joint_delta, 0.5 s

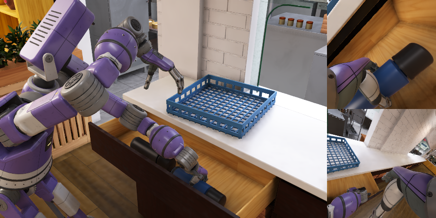R joints 141 12 -78 91 -99 100 -103, 481 56 537, 0 0 -100, 100 0 0, 96, tips 15 -12 123, 21 106 124, 4 106 125, -13 107 122. L joints 80 5 -68 41 25 -83 90, 601 133 33, -19 -3 -98, -57 -81 14, 71, tips 15 -3 124, 21 -88 125, 4 -90 125, -13 -91 122. Torso joints 455. Camera 663 -921 991, -16 86 -48, 98 17 -2

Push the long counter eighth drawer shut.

R503499501499501502499500 L533545492606533422510525t500514500i500484499m500485500r500486500 T499
